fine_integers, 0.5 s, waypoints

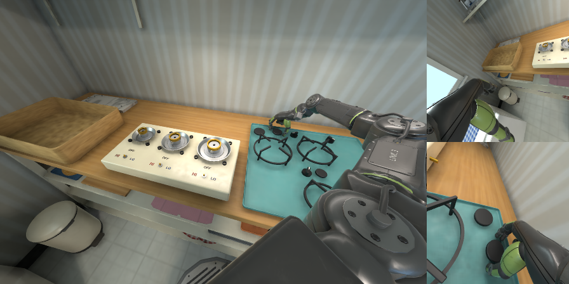R 424 -654 882, 0 0 -100, 99 16 0, 60, tips 15 9 124, 23 85 125, 6 85 125, -10 40 66, -21 39 60. L 303 386 1290, 0 0 -100, -100 0 0, 96, tips 15 12 123, 21 -106 124, 4 -106 125, -13 -107 122, -28 -104 102. Base. Head -32 43. Camera 91 -45 1362, 62 -38 -68, -52 -85 0
42365,-65420,88211,-20357,-23868,21,6019,1491,943,12435,2343,8466,12526,595,8458,12517,-977,4002,6599,-2141,3896,5958,30286,38640,128950,22216,-22212,-5,9600,1503,1197,12309,2111,-10565,12424,395,-10618,12530,-1256,-10691,12154,-2814,-10438,10222,0,0,0,-5503,7501

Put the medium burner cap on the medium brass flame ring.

42373,-65418,87962,-20363,-23876,13,6082,1497,901,12435,2395,8410,12524,595,8485,12519,-981,4013,6588,-2121,3894,5990,30268,38651,128949,22212,-22208,1,9600,1502,1197,12309,2111,-10564,12424,395,-10618,12530,-1256,-10691,12154,-2814,-10437,10222,4,1,-2,-5499,7501
